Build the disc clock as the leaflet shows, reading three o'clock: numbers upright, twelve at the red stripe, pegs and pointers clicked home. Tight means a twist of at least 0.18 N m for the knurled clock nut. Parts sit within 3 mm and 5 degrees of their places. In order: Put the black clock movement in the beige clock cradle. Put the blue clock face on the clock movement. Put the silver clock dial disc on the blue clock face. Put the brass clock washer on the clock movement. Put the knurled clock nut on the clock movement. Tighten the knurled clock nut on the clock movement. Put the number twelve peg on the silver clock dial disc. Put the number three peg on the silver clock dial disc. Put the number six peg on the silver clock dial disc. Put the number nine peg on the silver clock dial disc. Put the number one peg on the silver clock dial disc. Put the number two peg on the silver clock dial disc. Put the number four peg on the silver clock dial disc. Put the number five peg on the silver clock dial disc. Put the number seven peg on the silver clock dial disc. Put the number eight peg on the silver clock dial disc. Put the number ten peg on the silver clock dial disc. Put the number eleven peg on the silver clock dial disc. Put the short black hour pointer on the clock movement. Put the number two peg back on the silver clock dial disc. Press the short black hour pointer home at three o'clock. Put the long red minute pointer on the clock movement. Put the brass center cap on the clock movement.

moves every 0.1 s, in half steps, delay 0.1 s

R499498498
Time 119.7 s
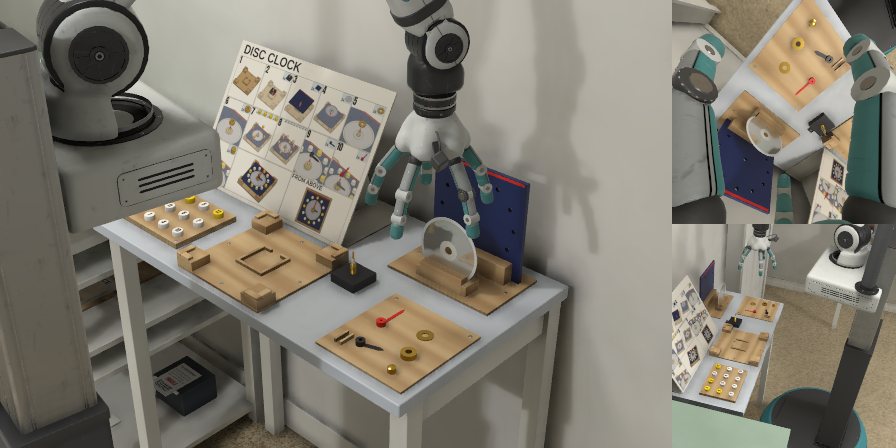C529 R529664566500600500442500581158t500410647i585472647m553573647r447573647l415472647e475517547

Rt500504500i496501500m498497500r502497500l504501500
R497498499500502500500t500507500i493502500m496494500r504494500l507502500
Rt500510500i491503500m494492500r506492500l509503500
Rt500510500i491503500m494492500r506492500l509503500
Rt500508500i490503500m494492500r506492500l510503500
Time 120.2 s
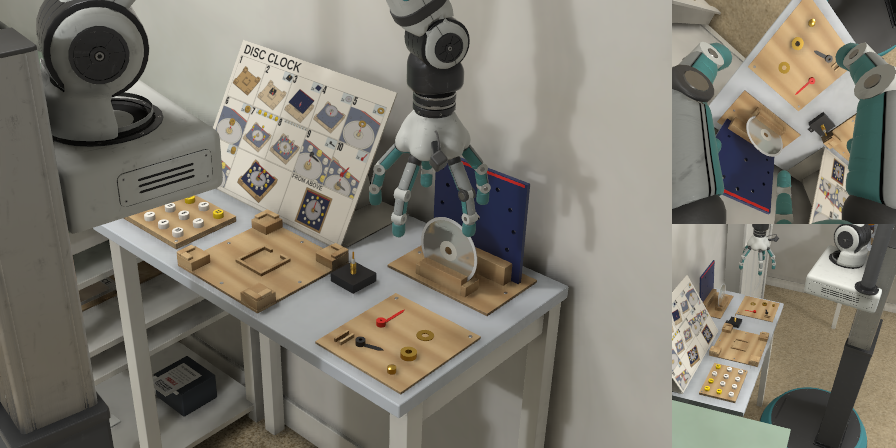C529 R529664567500600500443500582142t500421647i575475647m546564647r454564647l425475647e475517547

Rt500506500i490503500m494492500r506492500l510503500
Rt500505500i490504500m494491500r506491500l510504500
Rt500506500i490504500m494491500r506491500l510504500
Rt500507500i490504500m494491500r506491500l510504500
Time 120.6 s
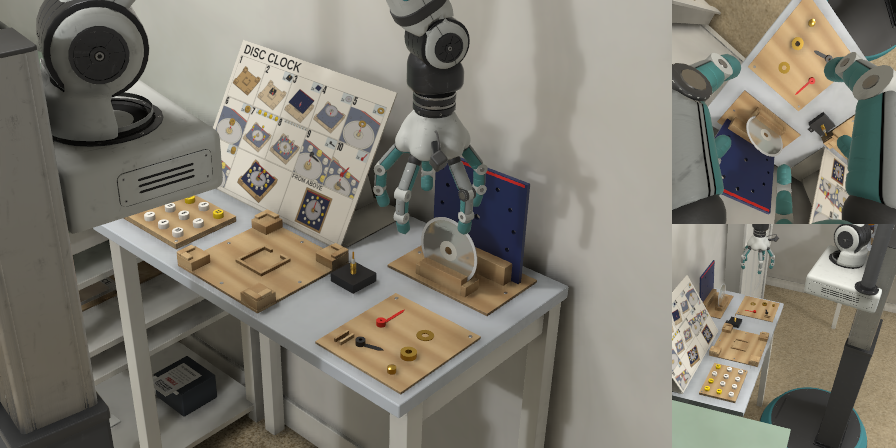C529 R529664567500600500443500582120t500429647i563480647m539554647r461554647l437480647e475517547

R499498496t500507500i490503500m493491500r507491500l510503500
Rt500508500i489503500m493491500r507491500l511503500
Rt500508500i489503500m493491500r507491500l511503500
Rt500509500i489504500m493491500r507491500l511504500
